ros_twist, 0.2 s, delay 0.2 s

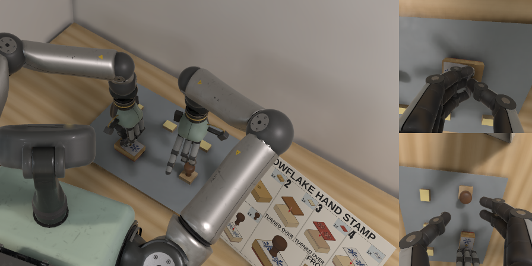R 540 -157 142, -1 0 -100, -100 6 1, 47, tips 0 -34 145, 23 31 147, 0 31 147, -23 103 129. L 565 37 66, -1 -9 -100, 25 96 -9, 0, tips 0 10 144, 23 3 144, 0 -3 147, -23 3 144. Base. Camera -543 -383 1603, 61 12 -78, 32 -94 10

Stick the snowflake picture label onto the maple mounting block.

right_twist: {linear: {x: -0.001, y: 0.001, z: -0.042}, angular: {x: 0.00, y: 0.00, z: 0.00}}
right_gripper: {position: 0.048}
right_thumb: {thumb_x: 0.000, thumb_y: 0.000, thumb_z: 0.000}
right_index: {index_x: 0.000, index_y: 0.000, index_z: 0.000}
right_middle: {middle_x: 0.000, middle_y: 0.000, middle_z: 0.000}
right_ring: {ring_x: 0.000, ring_y: 0.000, ring_z: 0.000}
left_twist: {linear: {x: 0.002, y: 0.006, z: -0.021}, angular: {x: 0.00, y: 0.00, z: 0.00}}
left_gripper: {position: 0.000}
left_thumb: {thumb_x: 0.000, thumb_y: -0.046, thumb_z: -0.027}
left_index: {index_x: 0.000, index_y: 0.028, index_z: -0.014}
left_middle: {middle_x: 0.000, middle_y: 0.025, middle_z: -0.015}
left_ring: {ring_x: 0.000, ring_y: 0.027, ring_z: -0.013}
cmd_vel: {linear: {x: 0.000, y: 0.000}, angular: {z: 0.00}}
